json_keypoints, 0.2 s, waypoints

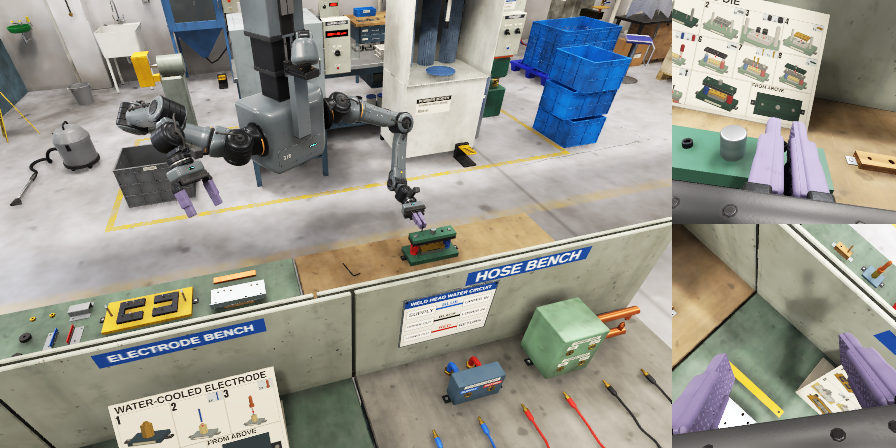R 301 -521 1444, 59 -1 -81, 34 -90 26, 94. L 496 304 1013, 87 -49 -11, -49 -87 0, 9. Base. Camera 1207 -856 2072, -58 53 -62, 69 72 -3
{"right": {"points": [230.1, -519.4, 1540.5, 281.4, -469.1, 1428.7, 320.6, -571.9, 1458.6]}, "left": {"points": [392.2, 362.3, 1026.4, 489.0, 291.3, 1012.9, 503.2, 316.4, 1012.9]}, "base": [0.0, 0.0, 0.000]}

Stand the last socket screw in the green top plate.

{"right": {"points": [230.0, -519.4, 1540.5, 281.3, -469.1, 1428.7, 320.5, -571.9, 1458.6]}, "left": {"points": [402.8, 355.8, 1020.9, 501.8, 288.7, 1007.0, 511.7, 306.3, 1007.1]}, "base": [-0.1, 0.0, 0.000]}
